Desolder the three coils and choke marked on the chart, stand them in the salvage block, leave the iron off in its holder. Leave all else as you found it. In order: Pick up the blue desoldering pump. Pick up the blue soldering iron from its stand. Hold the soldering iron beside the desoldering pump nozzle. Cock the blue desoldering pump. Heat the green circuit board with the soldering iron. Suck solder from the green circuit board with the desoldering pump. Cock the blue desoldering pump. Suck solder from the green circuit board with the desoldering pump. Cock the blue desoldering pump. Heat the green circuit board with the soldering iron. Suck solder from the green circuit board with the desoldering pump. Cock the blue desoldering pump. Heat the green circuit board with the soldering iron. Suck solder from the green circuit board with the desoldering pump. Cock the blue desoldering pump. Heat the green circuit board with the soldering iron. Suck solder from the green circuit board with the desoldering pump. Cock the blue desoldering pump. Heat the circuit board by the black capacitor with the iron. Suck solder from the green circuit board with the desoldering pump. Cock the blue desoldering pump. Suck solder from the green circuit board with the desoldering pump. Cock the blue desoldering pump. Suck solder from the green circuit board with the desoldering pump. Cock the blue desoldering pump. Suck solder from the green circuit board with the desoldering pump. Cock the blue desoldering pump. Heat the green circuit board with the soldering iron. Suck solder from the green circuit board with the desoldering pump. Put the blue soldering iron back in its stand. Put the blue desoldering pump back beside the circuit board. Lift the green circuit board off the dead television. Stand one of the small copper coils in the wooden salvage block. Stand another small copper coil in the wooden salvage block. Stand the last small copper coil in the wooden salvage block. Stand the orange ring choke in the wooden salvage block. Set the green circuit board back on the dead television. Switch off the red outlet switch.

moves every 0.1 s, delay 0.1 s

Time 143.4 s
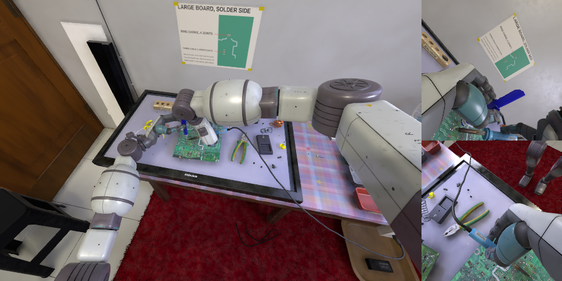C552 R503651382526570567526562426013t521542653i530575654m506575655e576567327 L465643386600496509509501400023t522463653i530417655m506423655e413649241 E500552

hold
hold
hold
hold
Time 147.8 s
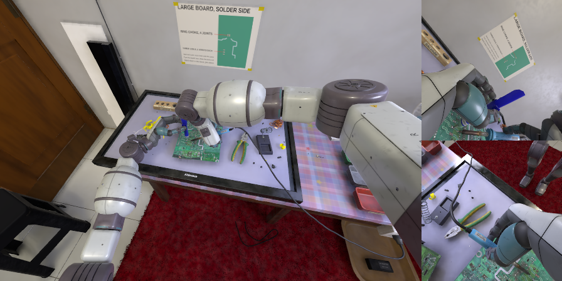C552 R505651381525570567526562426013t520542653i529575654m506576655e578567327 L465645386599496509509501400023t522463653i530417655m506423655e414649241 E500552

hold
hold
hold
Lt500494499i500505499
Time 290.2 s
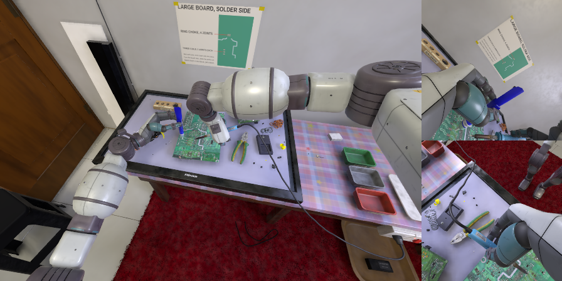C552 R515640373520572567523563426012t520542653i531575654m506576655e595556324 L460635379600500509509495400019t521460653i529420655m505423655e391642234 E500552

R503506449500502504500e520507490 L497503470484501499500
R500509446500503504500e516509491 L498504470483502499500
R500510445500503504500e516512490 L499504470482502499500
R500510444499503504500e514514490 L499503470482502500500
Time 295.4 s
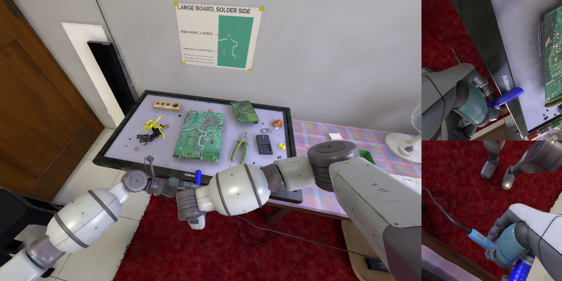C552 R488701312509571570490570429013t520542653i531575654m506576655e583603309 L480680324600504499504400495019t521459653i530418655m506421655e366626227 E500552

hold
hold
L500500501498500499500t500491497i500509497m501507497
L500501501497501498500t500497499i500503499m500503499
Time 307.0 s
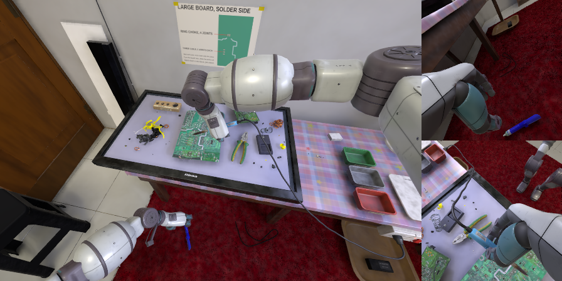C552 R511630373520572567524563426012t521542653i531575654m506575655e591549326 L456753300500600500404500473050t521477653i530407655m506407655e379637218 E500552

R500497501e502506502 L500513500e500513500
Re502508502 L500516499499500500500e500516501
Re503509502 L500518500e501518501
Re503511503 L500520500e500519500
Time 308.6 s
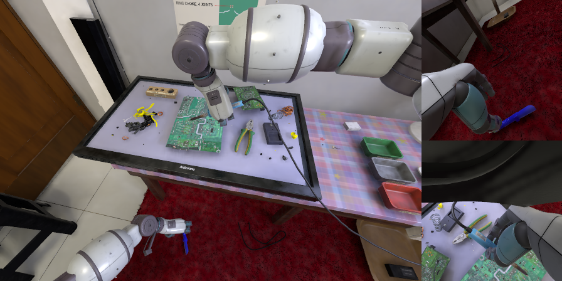C552 R511596365520572567524563426012t520542653i531575654m506575655e595534323 L456752291500600499404500473050t521477653i530407655m506407655e379635211 E500552

R500501500e500506502 L500510501501500500500e499510501
Re500505502 L500508500e499507500
L500505500e499504500
hold
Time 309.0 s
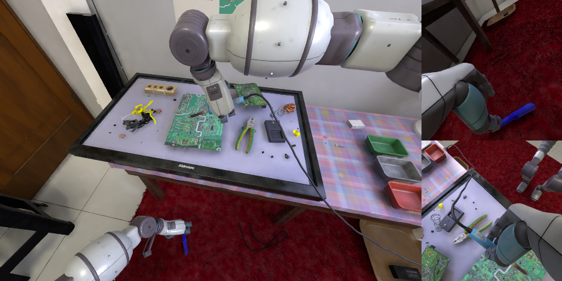C552 R511592364520572567524563426012t520542653i531575654m506575655e595532322 L456752290500600500404500473050t521477653i530407655m506407655e378634210 E500552

hold
hold
hold
L508511500499500501500t500496500i500502500m500503500
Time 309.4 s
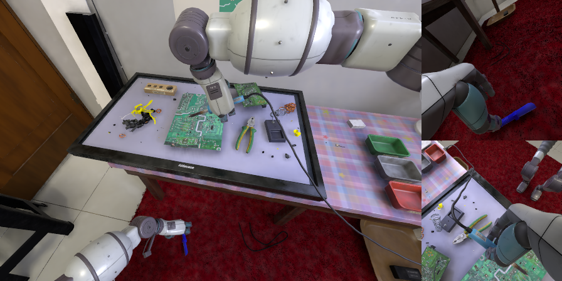C552 R511592364520571567524563426012t520542653i531575654m506575655e595532322 L456751290500600500404500473050t521477653i530407655m506407655e378634210 E500552

L515521501499499503500t500497500i500501500m500501500
L521528501499499504500t500494500i500503500m500502500
L520527502499499505500t500499500i500501500m500502500
L521527502499499504500t500499500m500501500
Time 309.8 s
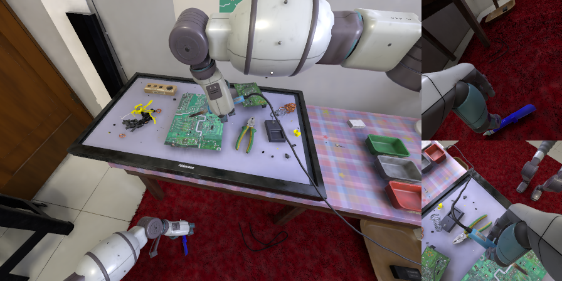C552 R511592364520571567524563426012t520542653i531575654m506575655e595532322 L461760290496600499404496472043t521473653i530410655m506409655e388639213 E500552

L519525501499499504500t500497499i500503499m500502499
L512516500t500499500i500501500m500501500
L505506501t500501500i500501500
hold
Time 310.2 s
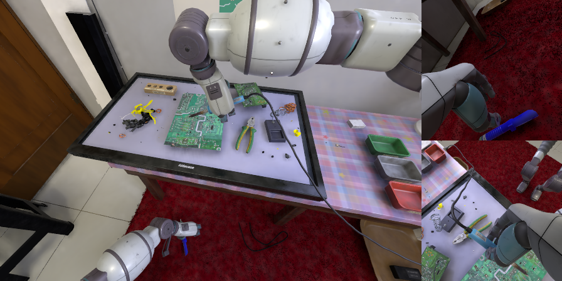C552 R511592364520572567524563426012t520542653i531575654m506575655e595531322 L467768291492600497405491471040t521471653i530411654m506411654e395643215 E500552

hold
hold
hold
hold
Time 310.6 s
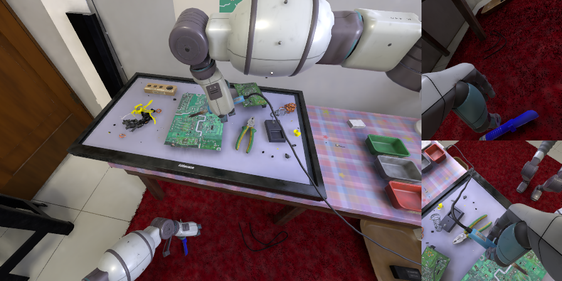C552 R511592364520571567524563426012t520542653i531575654m506575655e595532322 L468768291492600497405491471041t521473653i530411654m506411655e395643215 E500552

L500500499
hold
hold
hold
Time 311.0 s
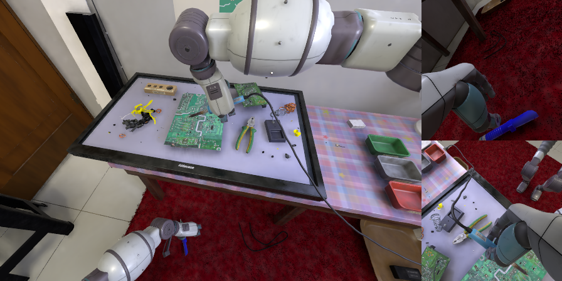C552 R511592364520571567524563426012t520542653i531575654m506575655e595532322 L468768291492600498405491471041t521473653i530411654m506411655e395643215 E500552

L492509497500499500500
L484519494500499499500
L479525491500499499500
L481524493
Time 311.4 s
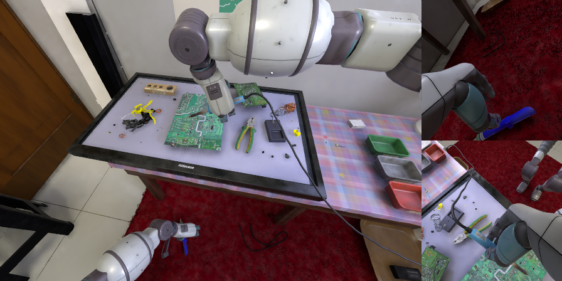C552 R511592364520572567524563426012t520542653i531575654m506575655e595532322 L464773289493600497405492470041t521473653i530411654m506411655e395643215 E500552

L486522494500499499500
L492520497
L497518498
L499516500
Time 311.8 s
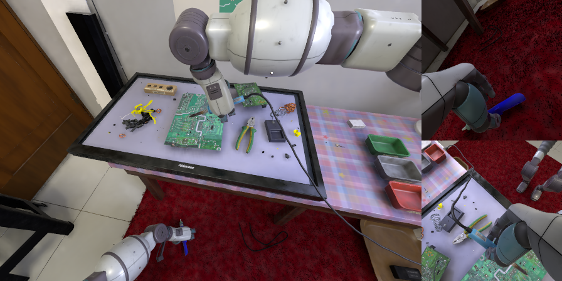C552 R511592364520571567524563426012t520542653i531575654m506575655e595532322 L459781287494600497405493469041t521473653i530411654m506411655e399645217 E500552

L500512500
L501509501
L500505500
hold
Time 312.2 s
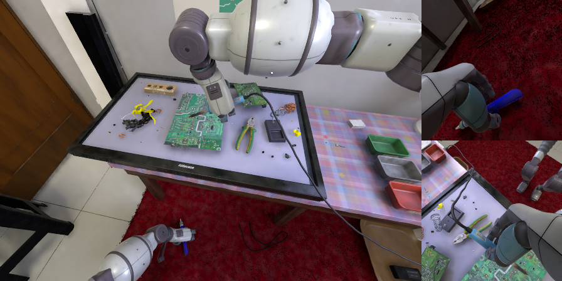C552 R511592364520571567524563426012t520542653i531575654m506575655e595532322 L459786287494600497405493469041t521473653i530411654m506411655e402646219 E500552

hold
Lt500499500m500502500
Lt500496500i500504500m500505500
Lm500505500
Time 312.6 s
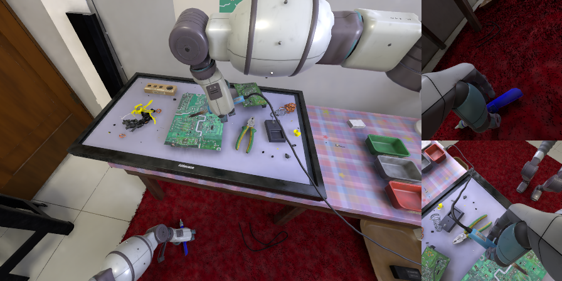C552 R511592364520571567524563426012t520542653i531575654m506575655e595532322 L459786287494600497405493469041t521473653i530411654m506411655e402646219 E500552

Lt500496500i500504500m500505500
Lt500496500i500504500m500505500
Li500504500m500505500
Lt500496500i500504500m500505500
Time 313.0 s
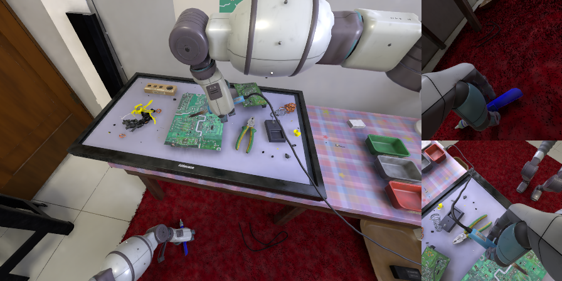C552 R511592364520571567524563426012t520542653i531575654m506575655e595532322 L459786287494600497405493469029t521467653i530417654m506419655e402646219 E500552

Lt500496500i500504500m500505500
Lt500496500i500504500m500506500
Lt500501500i500504500m500500499
Li500504500
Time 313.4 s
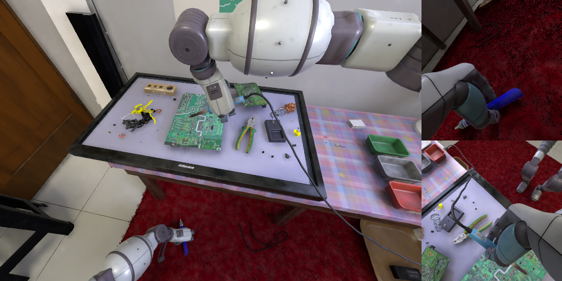C552 R511592364520571567524563426012t520542653i531575654m506575655e595532322 L459786287494600497405493469022t522465653i530422654m506423655e402646219 E500552

Lt500497499i501500500m500503499
Lt501491498i500502499m500505499
Rt500529488m500490496
Lt500491498i500503499
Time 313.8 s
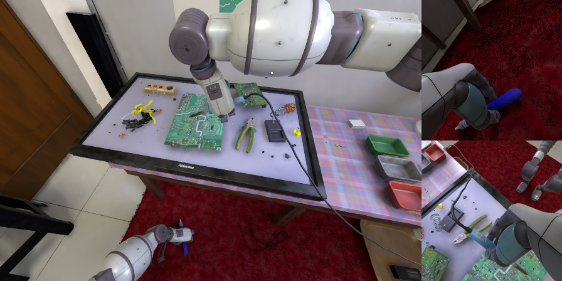C552 R511592364520571567524563426012t520542653i531575654m506575655e595532322 L459786287494600497405493469021t522465653i530423654m506424654e402646219 E500552

Li500504499
Lt500491498m500504499
hold
Li500504499
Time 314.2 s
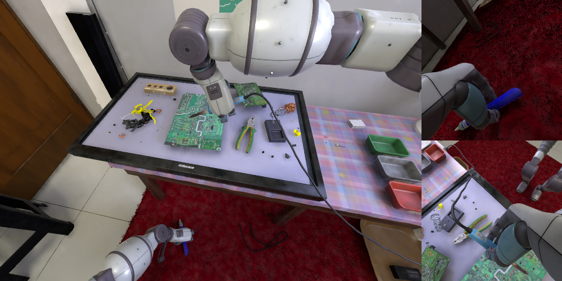C552 R511592364520571567524563426012t520542653i531575654m506576655e595532322 L459786287494600497405493469020t522464653i530423654m505424655e402646219 E500552

Lt500490498
L500498500
L500493500i500505499m501505499
L500484500m501505498
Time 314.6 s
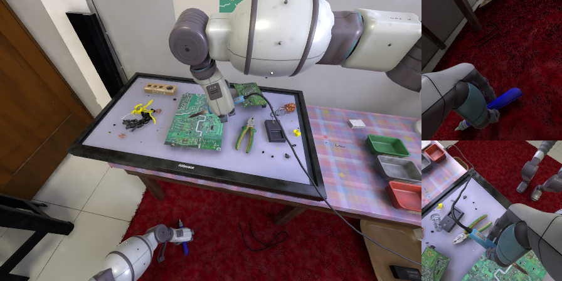C552 R511592364520572567524563426012t520542653i531575654m506576655e595532322 L459786287494600497405493469019t522463653i530423654m505424655e402646218 E500552

L500474500
L500467500t500490497i499505498
L500464500t501489497m500505498
L500462500t501488497i500506498m500506498
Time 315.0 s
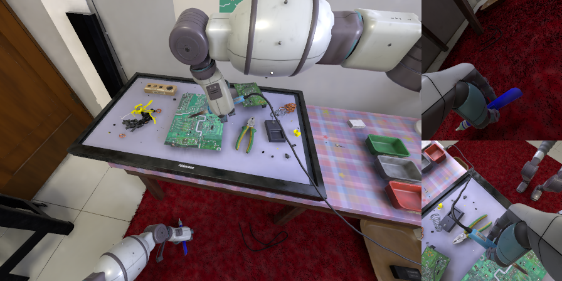C552 R511592364520572567524563426012t520542653i531575654m506576655e595532322 L459775287493600498405493469019t522464653i530424654m506425655e392642213 E500552

L500461500
L500470499
L500485500500500500500
L501496500
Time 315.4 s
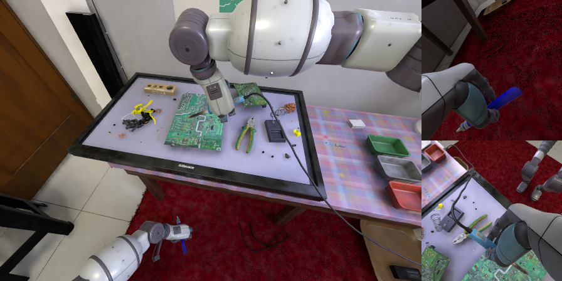C552 R511592364520572567524563426012t520542653i531575654m506576655e595532322 L459762287493600498405493469019t522463653i530424654m506425655e385638210 E500552

hold
L500500500
hold
R500500500 L500499500
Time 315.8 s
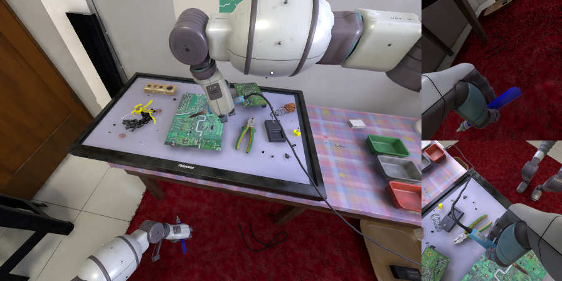C552 R511592364520572567524563426012t520542653i531575654m506576655e595532322 L459761287493600498405493469019t522463653i530424654m506425655e385638210 E500552

R500501500e499498499 L500496501e499495501
Re499496499 L500492501e498491502
Re499493498 L499489501e499488502
Re499493497 L500487500e499486501
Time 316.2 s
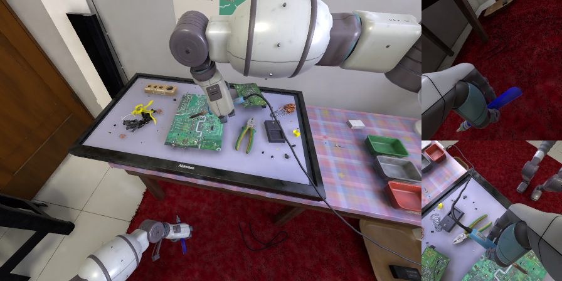C552 R511594364520571567524563426012t520542653i531575654m506576655e595532322 L459761288493600498405493469019t522463653i530424654m506425655e385637211 E500552

Re498491497 L500485501e499484501
R500501500e498490497 L500483501e499482502
Re498489496 L500481500e499480501
Re498488496 L500479500e499478500
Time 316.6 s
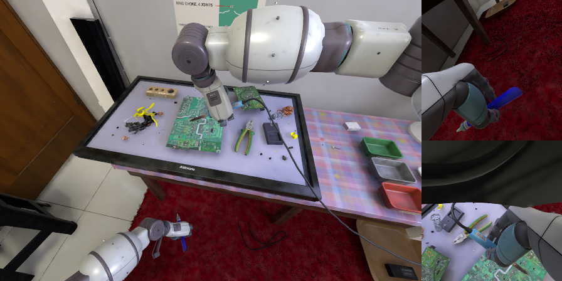C552 R511601366521571567524563426012t520542653i531575654m506576655e594535323 L459761290493600498405493469019t522463653i530424654m506425655e384637214 E500552

Re498488496 L500478500e499478500
Re497489496 L500477500e499478500
Re497488496 L500477500e498477500
R499500499e497488497 L500477499e498477500
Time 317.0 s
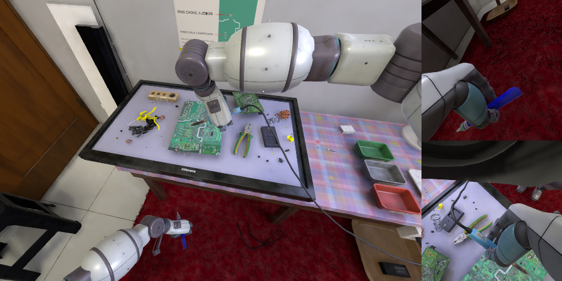C552 R511610369521571567524563426012t520542653i531575654m506576655e593539324 L459761293493600498405493469019t522463653i530424654m506425655e384637216 E500552

Re497488497 L500477500e499478500
Re497488497 L501478500t499489497i499505498m500506496e499478500
Re497487497 L501479500e500479500
R500500499e497487497 L500481500e500479500
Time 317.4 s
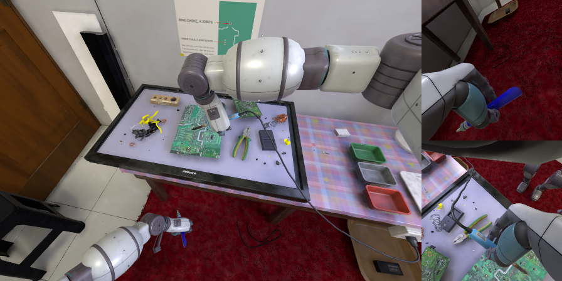C552 R511619371520571567524563426012t520542653i531575654m506576655e592544325 L459761295493600498405493469019t522464653i530424654m505425654e383638218 E500552

Re498489497 L500483500e500481500
Re498491498 L500486499e500484500
Re499493498 L500488498e499488500
R500498500e499494499 L500490499e499490500
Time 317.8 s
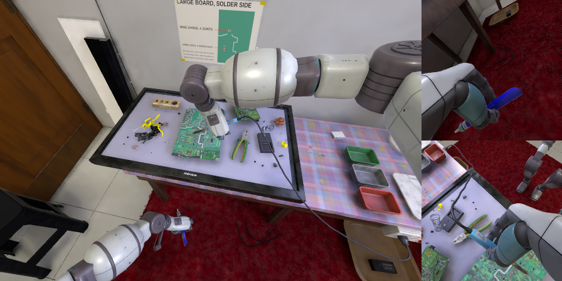C552 R511626373520571567524563426012t520542653i531575654m506576655e591547326 L459762296493600498405493469019t522464653i529424654m505425654e383639220 E500552

Re500496499 L500493499e499493500
R500498500 L500497499
L500499499
hold
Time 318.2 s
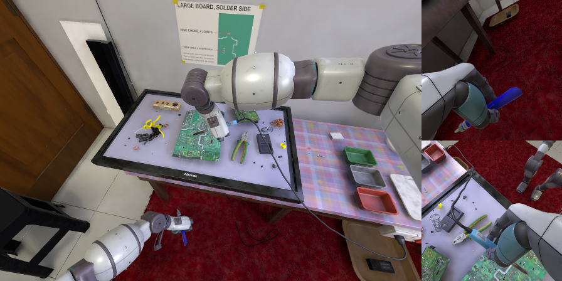C552 R511629373520572567524563426012t520542653i531575654m506576655e591549326 L459763296493600498405493469019t522464653i529424654m505425654e383639221 E500552

hold
hold
L499497500499499500500
L493482496496494498500
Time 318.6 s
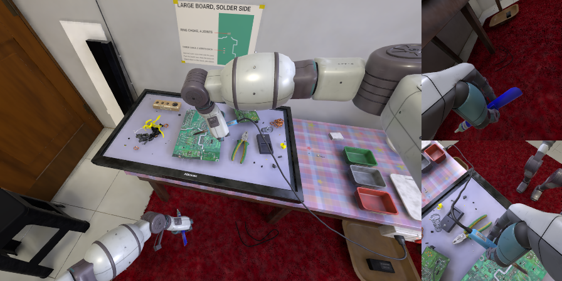C552 R511629373520572567524563426012t520542653i531575654m506576655e591548326 L459762296493600498405493469019t522464653i529424654m505425654e383639221 E500552

L487466492492488497500
L483457490489485496500
L483456490488484496500
L482456490488484496500
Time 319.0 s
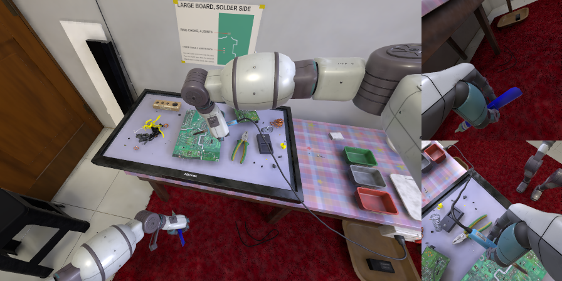C552 R511629373520571567524563426012t520542653i531575654m506576655e591548326 L454749293499599486411492455019t522464653i529424654m505425654e373633214 E500552

L482456489488484496500
L483456490488484495500
L484456491488484495500
L486458493488484496500
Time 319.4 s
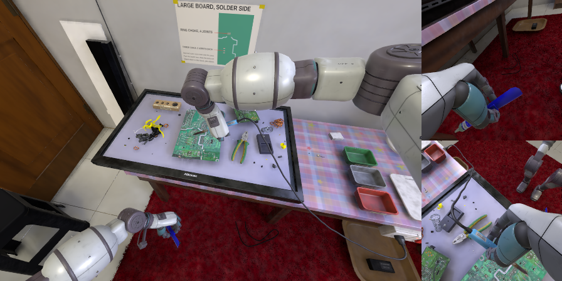C552 R511629373520572567524563426012t520542653i531575654m506576655e591548326 L448731288509595471423489438019t522464653i529424654m505425654e363624207 E500552

L488460495487484497500
L490461497487484497500
L491462499487484497500
L492463499488485497500
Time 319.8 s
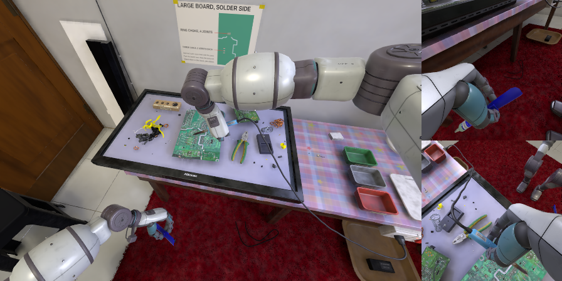C552 R511629373520572567524563426012t520542653i531575654m506576655e591548326 L443715286521589459438480424019t522464653i529424654m505425654e355616203 E500552

L492462500488485497500
L492462499488484497500t498489497m501506498
L493463500487484497500
L494464501487485497500
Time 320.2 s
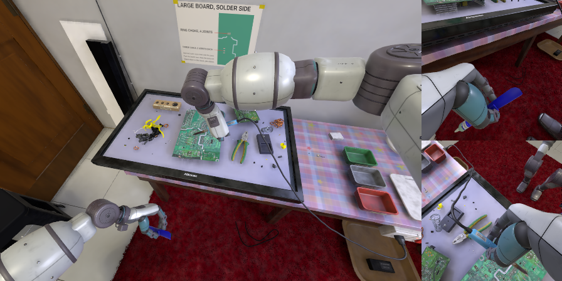C552 R511629373520571567524563426012t520542653i531575654m506576655e591548326 L441699285535580451455469416019t521463653i529424654m506425654e349608201 E500552

L496464503488485498500
L497466504488484499500
L498468505488484499500
L498469506488484498500
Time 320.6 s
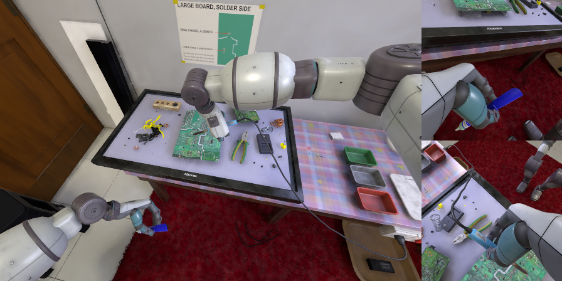C552 R511629373520571567524563426012t520542653i531575654m506576655e591548326 L440685286548571448473455415019t521463653i529424654m506425654e345602201 E500552

R502500498 L499468507488484498500
R511504485 L500469507488485499500
R522509471 L501469507488485499500
R527512462 L502470508488484499500
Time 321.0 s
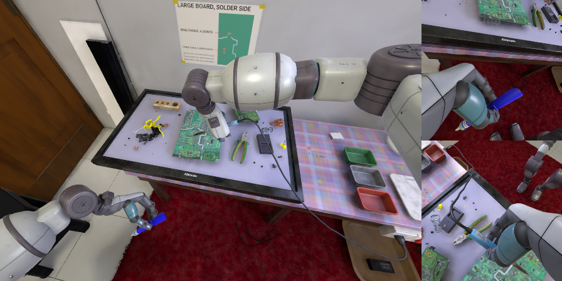C552 R514630369520571567524563426012t519542653i531575654m506576655e596549324 L440672289561561449491442419019t521463653i529424654m506425654e342597201 E500552

R525512460 L503471509488484499500
R517513454499501502500t503529488e525507487 L505476511488484499500e501502505
R509514449499503504500e522509487 L506480512488484500500e503507506
R503513445500504505500e518514488 L508484512488484500500
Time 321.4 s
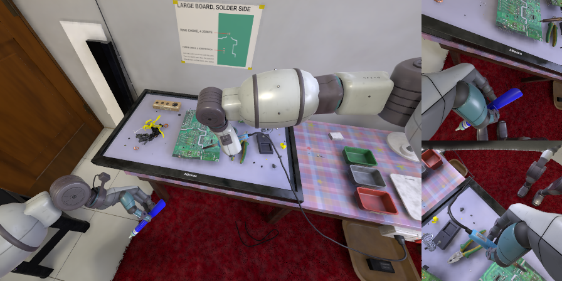C552 R522635355520572567523563426012t519542652i531575654m506576655e604552320 L441662293571554454506431428019t521463653i529424654m506425654e341596203 E500552

R501514443500504506500e515517488 L510485513489484500500
R499514442499503506500e512517489 L512488514489484500500
R498514443499503506500e510518490 L512489515489484501500
R498514443500504506500e508520490 L513492514489484501500
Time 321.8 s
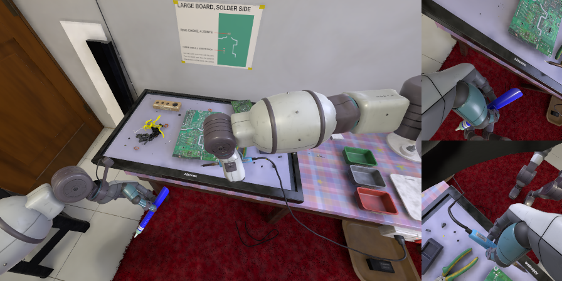C552 R522641330517573566514565425012t519542652i531575654m506576655e612560315 L446655300582546465522420445019t521463653i529424654m506425654e344602207 E500552

R499515443500504506500 L515495513489484501500
R498514443500504506500 L520500513489484501500t500489497i500505499
R496516444499503505500 L525504513490483501500
R490521451499503505500 L530511513490483502500
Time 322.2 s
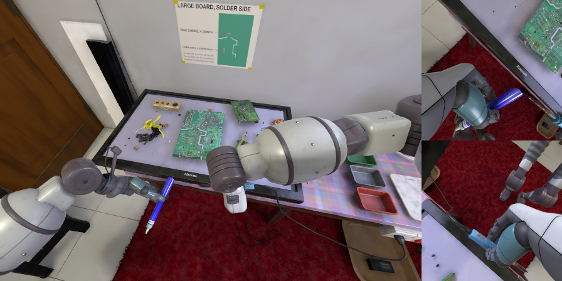C552 R521647307514574566504566425012t519542652i531575654m506576655e614570310 L453654306588543478534413464019t521463653i529424654m506425654e351611213 E500552

R484527459500503505500 L532516512490483502500
R475534468500503504500 L533520510490483502500
R469539475500502504500e469537501 L531522508491484502500
R465541479500501504500 L528523504494489501500
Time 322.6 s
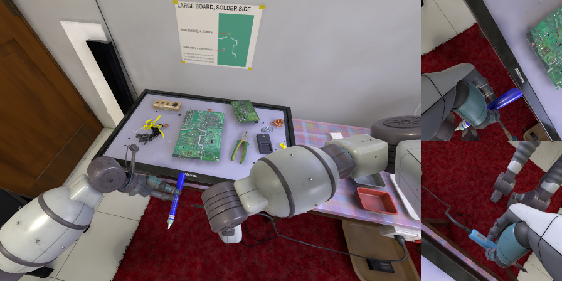C552 R515657292513574566498566425012t519542652i531575654m506576655e608581309 L464659310590543492541410483019t521463653i529424654m506425654e360621217 E500552

R465542479500501504500 L525523499
R465542479499502504500 L522524495
R465542480499502504500 L520524493500499501500
R469543485500501503500 L513522495
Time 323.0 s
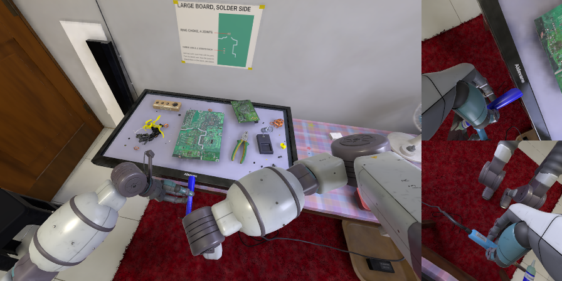C552 R500676283511575565492566425012t519542652i531575654m506576655e591600307 L476670311590543498543410492019t521463653i529424654m506425654e372632217 E500552

R474544490500500503500 L507518498
R480545497500500502500 L501511500
R484543502
R491528511e492506499
